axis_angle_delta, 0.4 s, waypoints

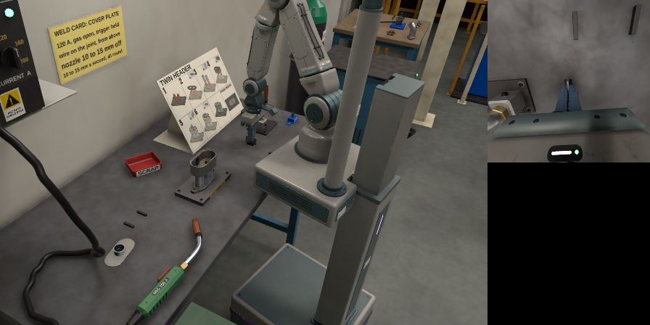R 370 -27 34, 0 0 -100, -22 98 0, 2. Base. Camera -457 1079 892, 50 -64 -58, -77 -64 5

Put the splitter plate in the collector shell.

position: -0.7 4.3 9.0; rotation: 0.95 0.29 -0.11 0.3; gripper: 0.0
base: 0.0 0.0 0.0
